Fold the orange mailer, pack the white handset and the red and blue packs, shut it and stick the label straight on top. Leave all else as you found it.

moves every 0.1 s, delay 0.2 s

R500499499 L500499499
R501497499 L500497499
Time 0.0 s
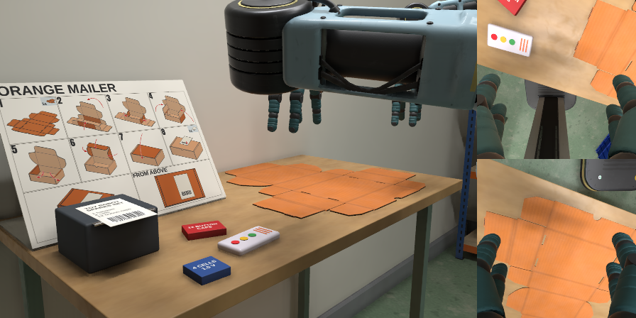C511 R601525505500600500455500411112t519434631i519566631m481566631r481434631e674463482 L528519442500600500545500590112t519566631i519434631m481434631r481566631e511491372

R501492499e500492501 L500492499e500492500
R501484499e500484500 L501484498e500484500
R500475498e499477501 L501475498e500477500
R500468498e499475500 L501469498e501473501
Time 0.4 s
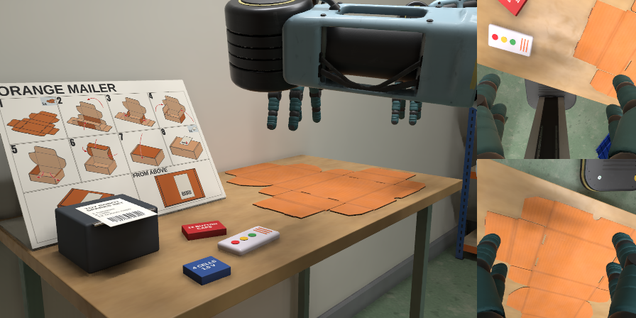C511 R601524505500600500455500411112t519434631i519566631m481566631r481434631e674463482 L527518442500600500545500590112t519566631i519434631m481434631r481566631e511490372

R500470498e500475501 L500471499e501473501
R501472499e500474501 L501472499e501473501
R501473499e500473501 L501473499e500473501
R500472499e499472501 L501472499e500472500
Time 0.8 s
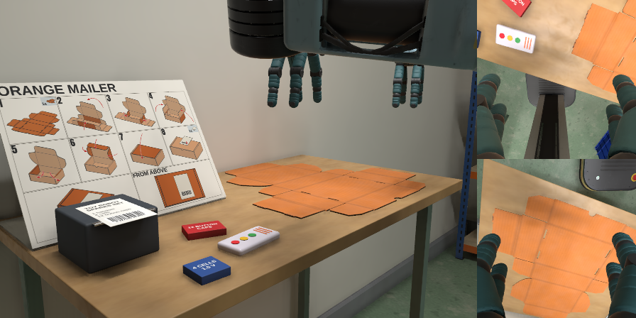C511 R601514505500600500455500411112t519434631i519566631m481566631r481434631e674455482 L527508442500600500544500590112t519566631i519434631m481434631r481566631e511482372

R500472498e499473501 L501472498e500473500
R500473498e499474501 L500473498e500474500
R501474498e500475501 L500474498e500475500
R501475499e500474501 L500476499e500475500
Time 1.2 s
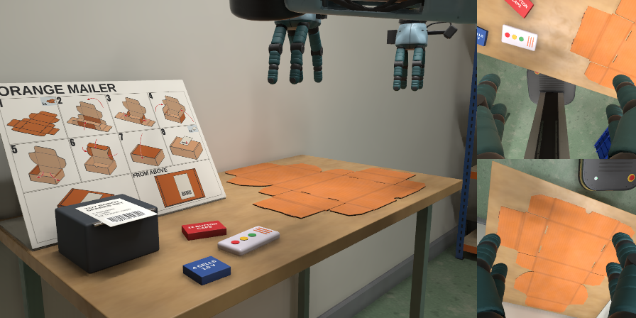C511 R601505505500600500455500411112t519434631i519566631m481566631r481434631e674446482 L528499442500600500545500590112t519566631i519434631m481434631r481566631e511472372

R501480499e499474501 L501480499e499477500
R500487499e499482501 L501488499
hold
L500498498
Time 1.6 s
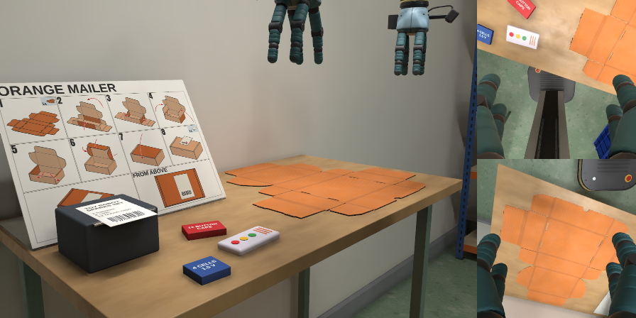C511 R601497505500600500455500411112t519434631i519566631m481566631r481434631e674437482 L528491442500600500545500590112t519566631i519434631m481434631r481566631e511464372

hold
R501499498
R501499498
hold
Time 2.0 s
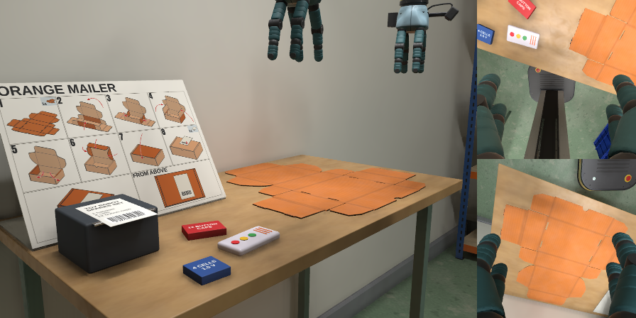C511 R601496505500600500455500411112t519434631i519566631m481566631r481434631e674435482 L527491442500600500545500590112t519566631i519434631m481434631r481566631e511462372

L502500499501500499500
L506503501502502496500
L513507503504504490500e498507497
L522511506507507483500e497511496
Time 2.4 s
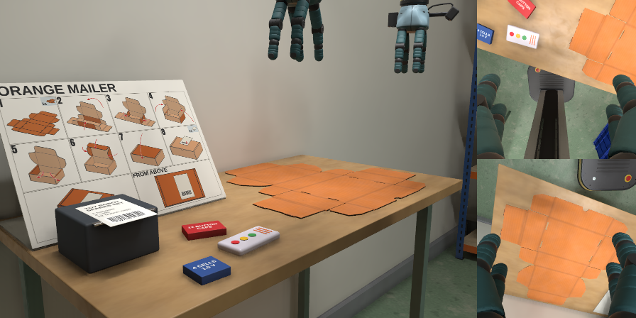C511 R601496505500600500455500411112t519434631i519566631m481566631r481434631e674435482 L528491442501600500545499590112t519566631i519434631m481434631r481566631e511462372

L532512508510508475500e495517491
L542511511514509468500e494522488
L550505513517508460500e494527485
L553497515521505454500e494531481
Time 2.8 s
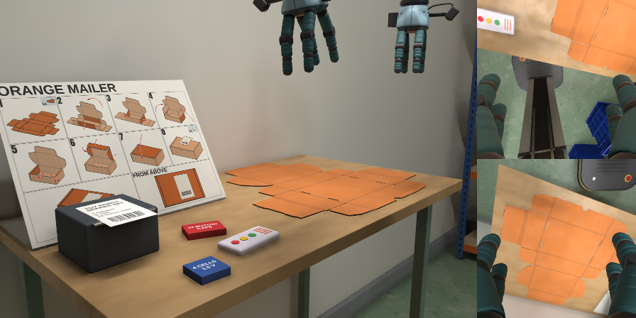C511 R601496505500600500455500411112t519434631i519566631m481566631r481434631e674435482 L534494444517598506549486586112t519566631i519434631m481434631r481566631e510466371

L552484517524501448500e495536478
L544470519526494443500e497541475
L528458522527485439500e500546471
L503453525524475436500e503547467
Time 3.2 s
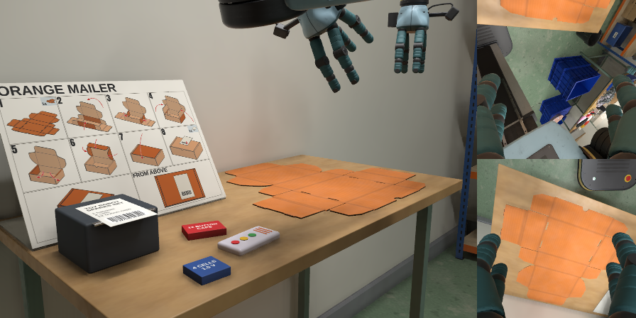C511 R601496505500600500455500411112t519434631i519566631m481566631r481434631e674434482 L555492451568568525533440573112t519566631i519434631m481434631r481566631e508475365

L473457528519464435500e507549464
L442473530510455436500e511548461
L417495529497449436500e514545462
L405515525482449434500e515538467
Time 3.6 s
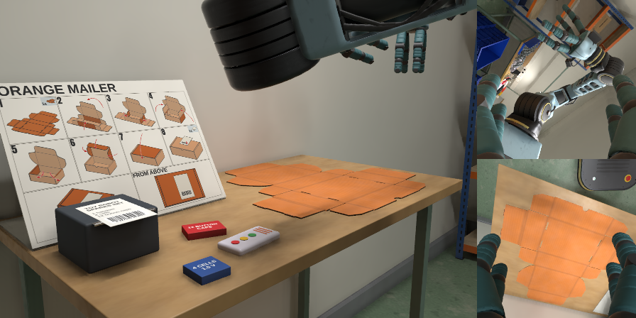C511 R601496505500600500455500411112t519434631i519566631m481566631r481434631e674434482 L556475461581499559461425553112t519566631i519434631m481434631r481566631e508489355

L405534519471454428500e515531474
L414554509464460424500e515526480
L432579496459466422500e515524483
L452597481456469425500e515522483
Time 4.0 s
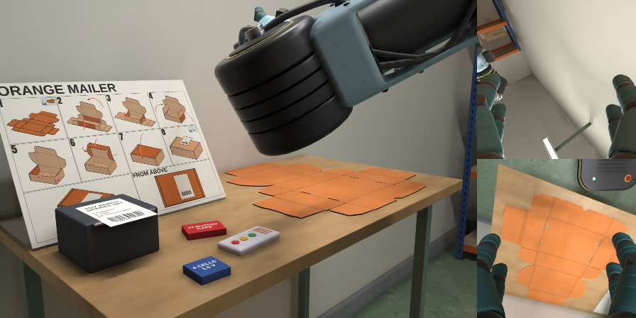C511 R601496505500600500455500411112t519434631i519566631m481566631r481434631e674434482 L523479471521474594402491519112t519566631i519434631m481434631r481566631e512502344

L465599465455471436500e511515484
L466587448452473457500e504503483
L463569433450479476500e497493483
L465552422449487488500e493486483
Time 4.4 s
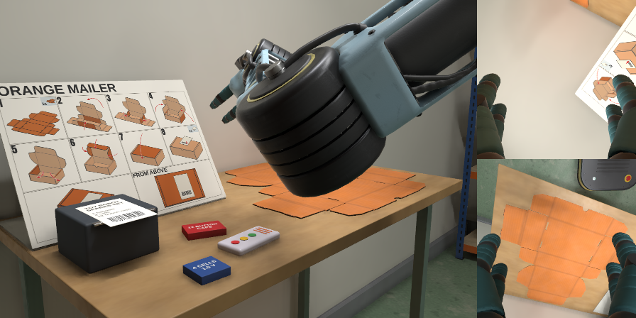C511 R601496505500600500455500411112t519434631i519566631m481566631r481434631e674434482 L504511465483526595430564470112t519566631i519434631m481434631r481566631e517509338

L474538416451493492500e492484484
L485526414454498491500e493484485
L494516416457501490500e494485487
L500506421461503490500e495486489
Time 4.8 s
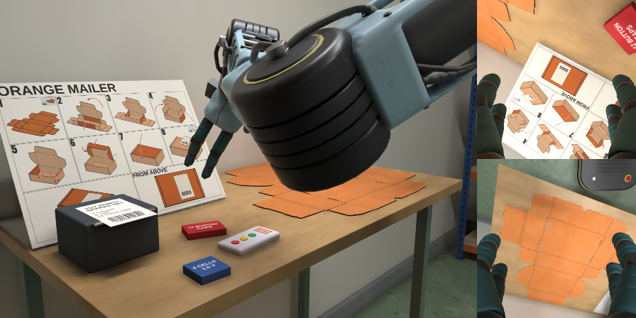C511 R601496505500600500455500411112t519434631i519566631m481566631r481434631e674434482 L493531438478575562447544428112t519566631i519434631m481434631r481566631e516506331

L504500427466505490500e496488490
L507495435471505490500e496489493
L508492444475505490500e497491494
L507490455480505491500e497492497
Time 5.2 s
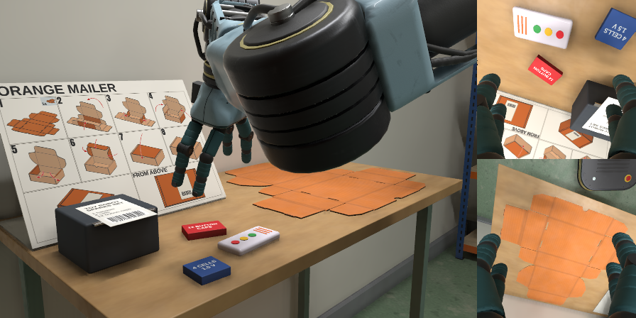C511 R601496505500600500455500411112t519434631i519566631m481566631r481434631e674434482 L493534411489596525447516417112t519566631i519434631m481434631r481566631e514501325

L506491466484504493500e498495497
L504494477489503495500
L503496486
L501498494497501499500
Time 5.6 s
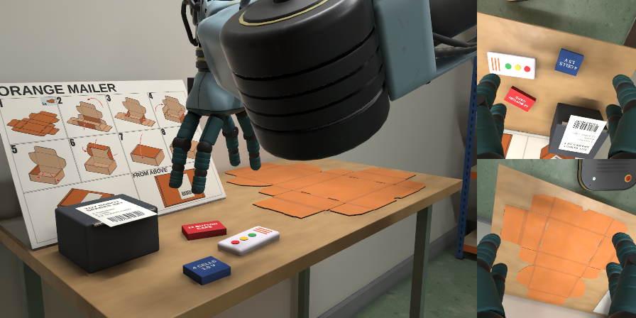C511 R601496505500600500455500411112t519434631i519566631m481566631r481434631e674434482 L495531396498600504443502418112t519566631i519434631m481434631r481566631e514499323

hold
L501499499
hold
hold
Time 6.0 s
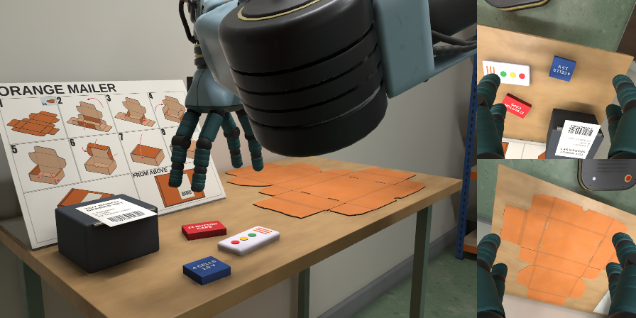C511 R601496505500600500455500411112t519434631i519566631m481566631r481434631e674434482 L496531394500600500442500418112t519566631i519434631m481434631r481566631e513498323

R501500499
R499503499e498504506
R496507500499501499500e496510514
R491513499498501498500e492518525
R486519499497501498500e487526533
R480525497497502498500e482533539
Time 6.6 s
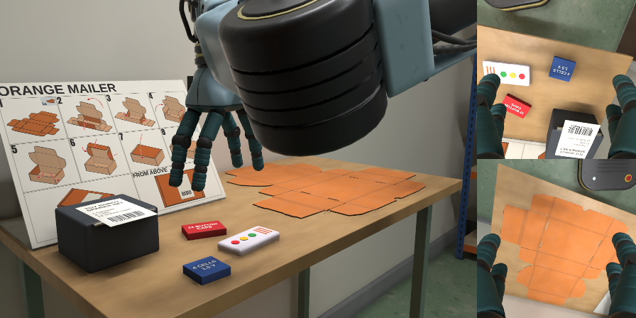C511 R600497505500600499455500411112t519434631i519566631m481566631r481434631e673436484 L496530394500600500442500418112t519566631i519434631m481434631r481566631e513498323

R474530495498502497500e476541544
R468533491498503497500e467549546
R462536486499503497500e458556545 L500500499
R457537480500503498500e451561540
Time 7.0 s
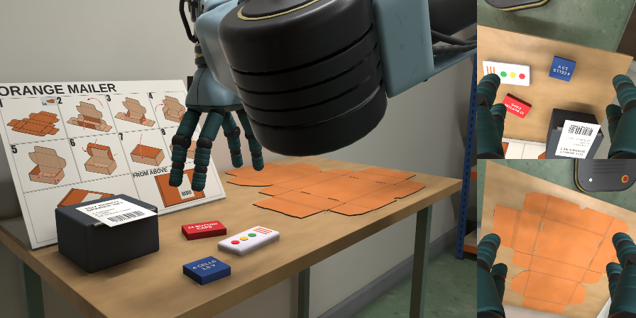C511 R594505504504600496453498412112t519434631i519566631m481566631r481434631e668446496 L496530394500600500442500418112t519566631i519434631m481434631r481566631e513498323

R453536474501503499500e444563532
R450533467502503500500e439561524
R450529461503504502500e437558514
R452524457504504503500e437554505
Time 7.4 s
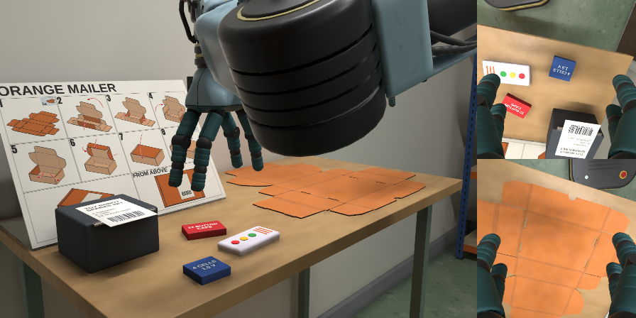C511 R580518499507600494450499413112t519434631i519566631m481566631r481434631e652466511 L496530394500600500442500418112t519566631i519434631m481434631r481566631e513498323

R456519456504504504500e442548498
R461514457503504504500e446541492
R468510461502504505500e454534488
R475506467501503504500
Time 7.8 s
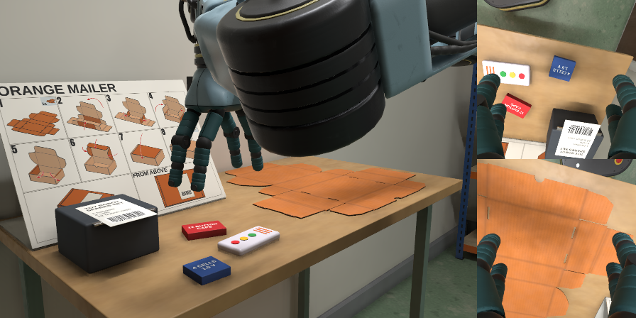C511 R563527486506600498446501416112t519434631i519566631m481566631r481434631e631485514 L496530394500600500442500418112t519566631i519434631m481434631r481566631e513498323

R483503475501502504500
R491501485
R497500493
hold
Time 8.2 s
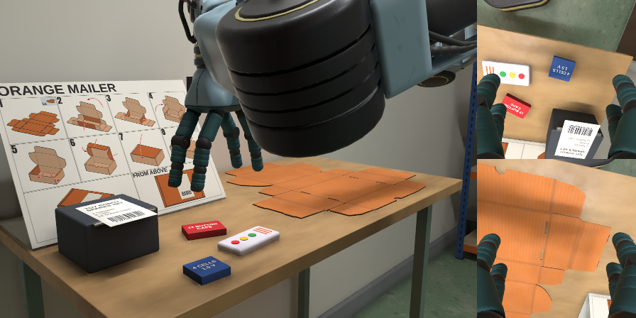C511 R553530474501600500443500418112t519434631i519566631m481566631r481434631e617495511 L495531394500600500442500418112t519566631i519434631m481434631r481566631e513498323

hold
hold
hold
hold
R502499499
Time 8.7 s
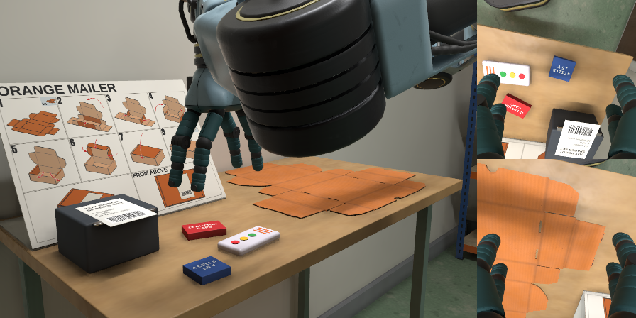C511 R552530473500600500443500418112t519434631i519566631m481566631r481434631e615496510 L496530394500600500442500418112t519566631i519434631m481434631r481566631e513498323

hold
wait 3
B498495498
B493486494
B487474488
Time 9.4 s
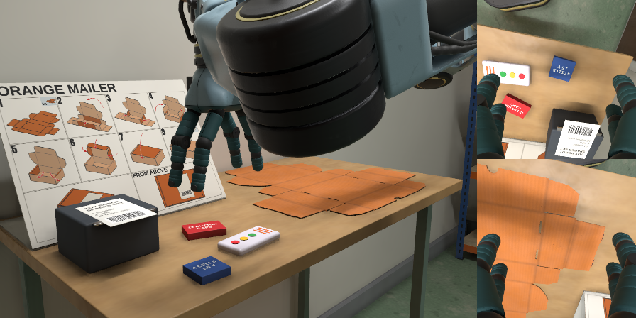C511 R552530473500600500443500418112t519434631i519566631m481566631r481434631e616495510 L496530394500600500442500418112t519566631i519434631m481434631r481566631e513498323

B482464483
B478454479
B474447476
B471443474
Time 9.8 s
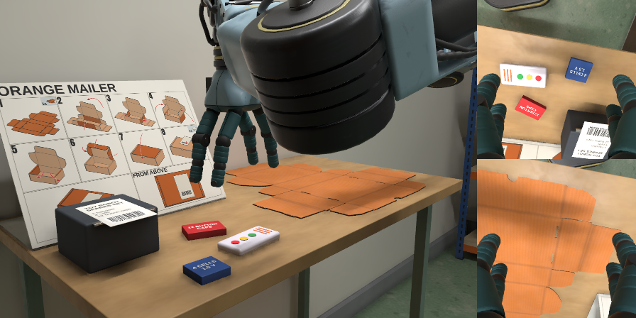C511 R563530480500600500440500420112t519434631i519566631m481566631r481434631e628495517 L504531403500600500440500420112t519566631i519434631m481434631r481566631e520498332

B470441473
B470442473
B472445475
B475451477
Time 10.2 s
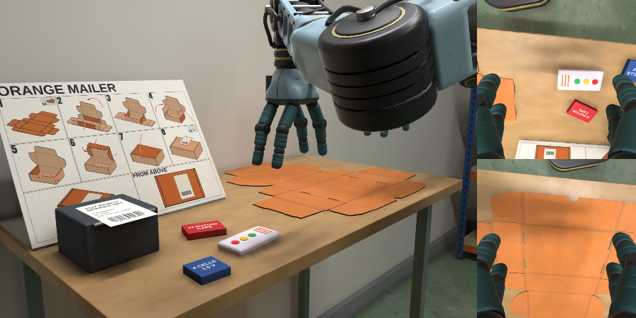C511 R591530500500600500434500425112t519434631i519566631m481566631r481434631e658495531 L527530427500600500434500425112t519566631i519434631m481434631r481566631e537498355

B480459481
B485468485
B490479491
hold
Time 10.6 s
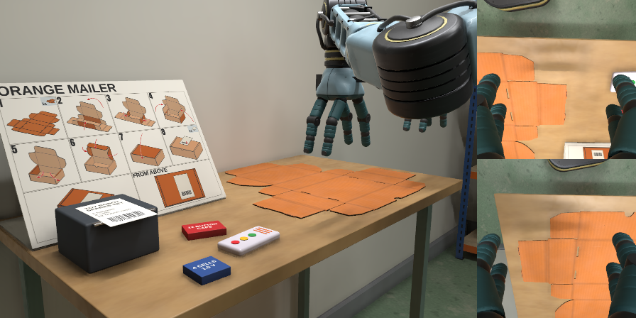C511 R619530515500600499429499429112t519434631i519566631m481566631r481434631e687496541 L549530447500600500429500429112t519566631i519434631m481434631r481566631e554498374

hold
hold
hold
hold
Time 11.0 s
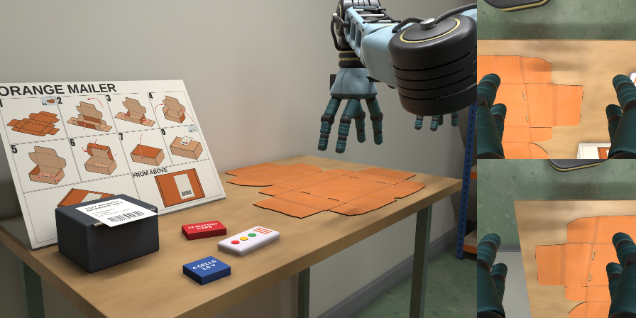C511 R625530518500600500428500430112t519434631i519566631m481566631r481434631e694496543 L555530451500600500428500431112t519566631i519434631m481434631r481566631e558498378

hold
hold
hold
hold
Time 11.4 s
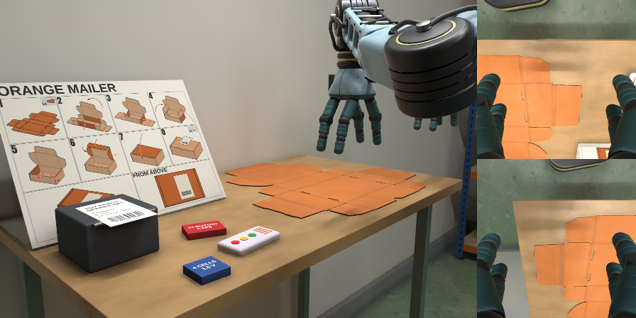C511 R625530518500600500428500430112t519434631i519566631m481566631r481434631e694495543 L554530451500600500428500431112t519566631i519434631m481434631r481566631e558498378

hold
hold
R486508509502500504500e496495502 L493507515504500502500e497495506
R471516518503500507500e492496502 L484516531507501503500e497497514
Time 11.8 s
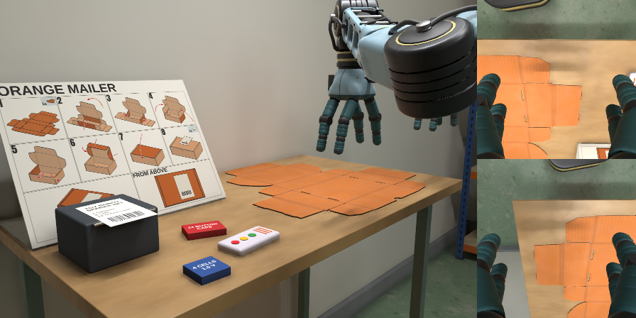C511 R625530518500600500428500430112t519434631i519566631m481566631r481434631e694495543 L554531451500600500428500431112t519566631i519434631m481434631r481566631e558498378

R459522526505499510500 L478522543510501504500
R456524528505499511500 L476524547511501505500
R455524528506499512500 L476523547512501506500
R456524528506499512500 L476523547512501506500
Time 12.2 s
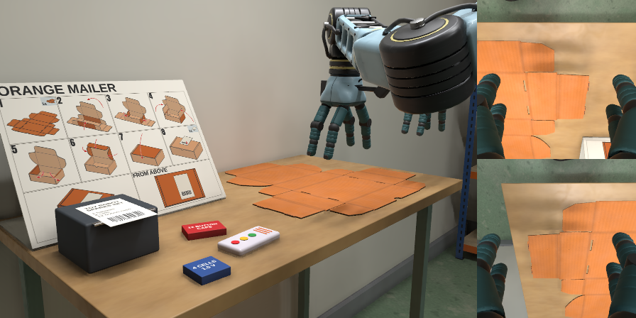C511 R617534523494600502429498430112t519434631i519566631m481566631r481434631e692495544 L550535459498600506428502431112t519566631i519434631m481434631r481566631e558497382

R456523528506499512500e484514492 L476523547512501506500
R456524528506499512500 L476523547512501506500
R456524528506499512500 L476524547512501507500
R456525527506499513500 L476524547512501507500
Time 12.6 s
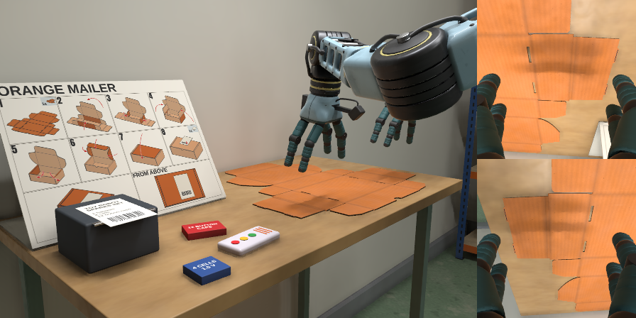C511 R601543533482598508430493429112t519434631i519566631m481566631r481434631e686498542 L541543476493598518427507432112t519566631i519434631m481434631r481566631e559500392

R458524526506499512500 L478523544512501506500
R462523523506500511500 L480522541511501506500
R470521519505500509500 L484521532510500505500
R478519513504500508500 L489520523507500504500
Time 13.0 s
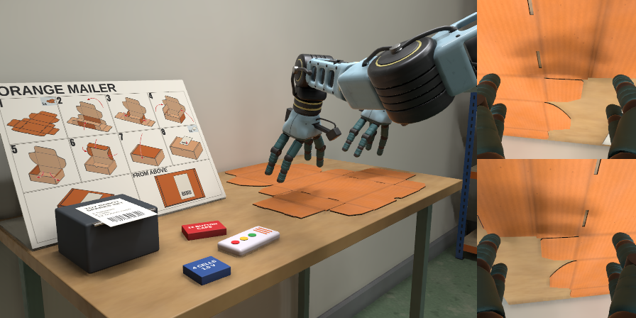C511 R586551543470594513432488428112t519434631i519566631m481566631r481434631e679502539 L533551493488594530425511435112t519566631i519434631m481434631r481566631e562502402

R488517507 L495518512505500503500
R497515500 L501515503
R509510491 L510510492
R519505482 L519505484
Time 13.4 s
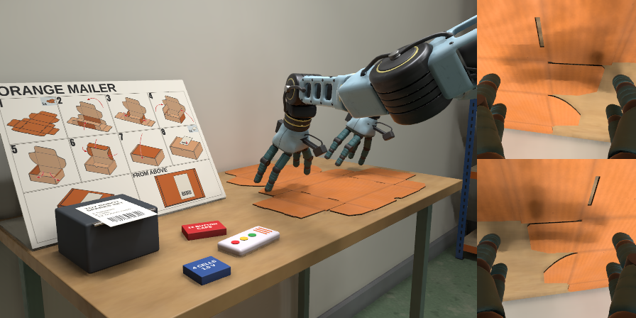C511 R577558549462591517433486427112t519434631i519566631m481566631r481434631e674505536 L528558502484591538425514436112t519566631i519434631m481434631r481566631e565503410

R525501477 L525501478
R527500475 L528500475
R527500475 L528500475
R527500476 L527500475
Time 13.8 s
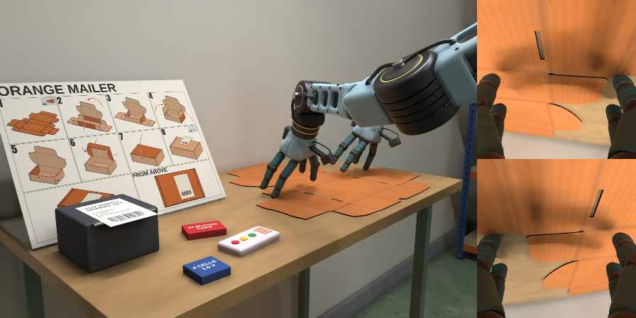C511 R581561545461590518433486427112t518434631i519566631m481566631r481434631e680506536 L533561499483590540424514436112t518566631i519434631m481434631r481566631e565507403

R527500476 L527500476
R527500476 L527500476
R527500475 L528500475
R527500475 L528500475
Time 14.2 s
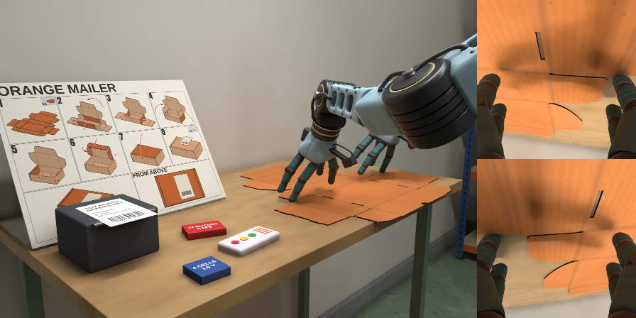C511 R589561537461590518433486427112t518434631i519566631m481566631r481434631e688507537 L541561491483590540424514436112t518566631i519434631m481434631r481566631e565510393

R527500476 L528500475
R526500477 L526500477500500499500
R518500484 L518500484
R510500491500500500500t501500500
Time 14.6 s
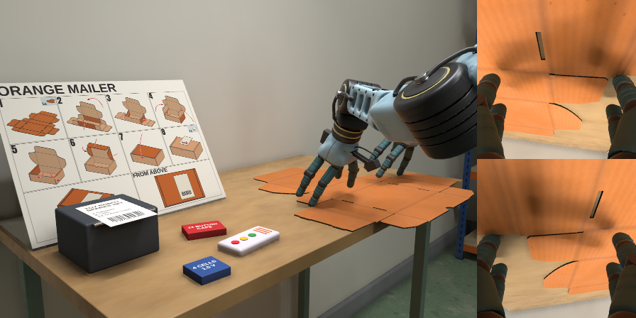C511 R598561529461590518433486427112t518434631i519566631m481566631r481434631e695507537 L550561483482590540424514436112t518566631i519434631m481434631r481566631e566511383

L503500497t501500500
hold
hold
R496487496498502500500t500506500i500494500m500494500r500506500 L507487495501500498500t500495500i500505500m500505500r500495500
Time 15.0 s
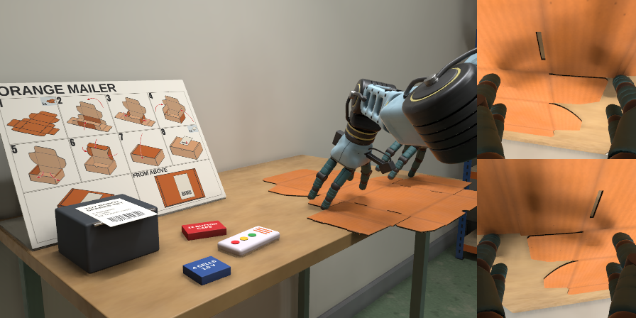C511 R604561524461590518433486427112t519434631i519566631m481566631r481434631e698507537 L556561478483590540424514436112t518566631i519434631m481434631r481566631e566511379

R492476492496505500500t500512500i500488500m500488500r500512500 L516475492503499496500
R489474489489512499500t500512500i500489500m500489500r500511500 L531472488507498491500t500495500i500505500m500505500r500495500
R488482487483519498500t500511500i500489500m500489500r500511500 L546478485512497485500t500495500i500504500m500504500r500496500
R489493487477526497500t500511500i500489500m500489500r500511500e481507495 L559487483515497479500t500498500i500501500m500501500r500499500
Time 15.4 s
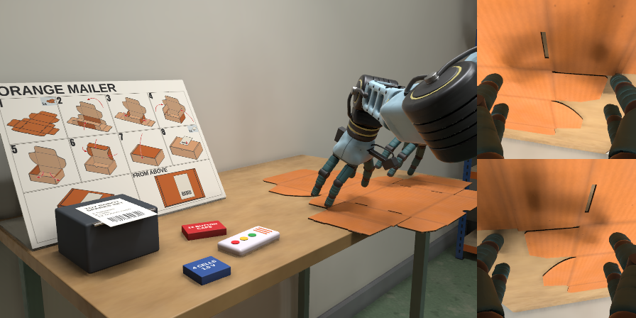C511 R603559523461590518432485428109t519438631i519563631m481563631r481437631e697507537 L557559477484590540425515436111t519563631i519436631m481436631r481564631e566511378

R489499487473529496500t500506500i500494500m500494500r500506500 L567491483518497475500t500491502i500514503m500514503r500486503
R490501487472531496500t500508500i500487500m500487500r500513500 L570494483519496474500t500499500i500503500m500502500r500498500
R490501487471532496500t500503500i500497500m500497500r500503500 L571494483519496473500t500491501i500513502m500513502r500487502
R490502487471532496500t500501500 L571494483519496473500t500503499i500496499m500496499r500504499
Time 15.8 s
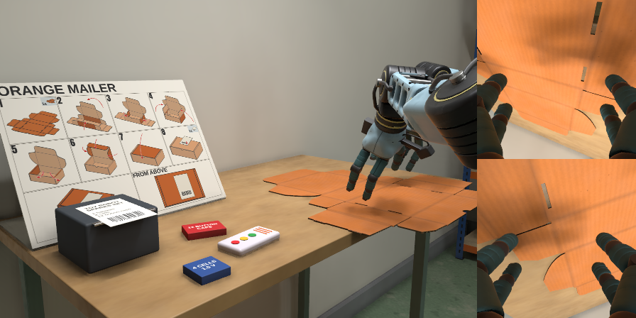C511 R599554519467594505415473455078t519454631i519548632m481548632r481452632e691509536 L576552472501584554433540438098t519557632i519443632m481443632r481557632e569511366

R491502487471532496500t500513499i500482498m500482498r500518498 L572494483519496473500t500503499i500496498m500496498r500504498
R491502487472532497500t500500499i500500499m500500499r500500499 L572495483519496473500m500494498
R491502487472532497500t500497500 L571496483519496474500i500497499
R491503487472532497500i500508500m500508500r500492500 L564500485517496477500
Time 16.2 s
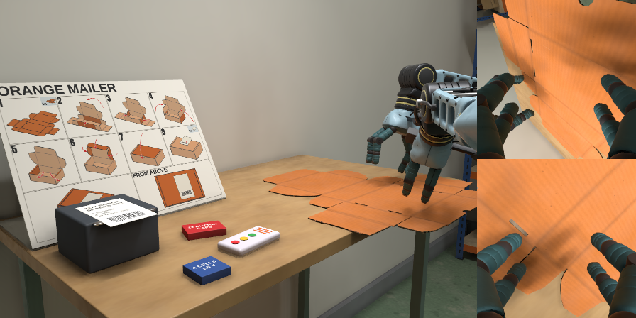C511 R595555514470594484405469500065t519459631i519541632m481541632r481459632e687513532 L600550466521567571453571447093t519555632i519446632m481446632r481554632e577510352

R491503487471532497500 L555506488515497480500
R491504487472531497500 L540516492511498486500
R492505489474529497500 L526524496507499491500
R494510491481522498500 L511524503
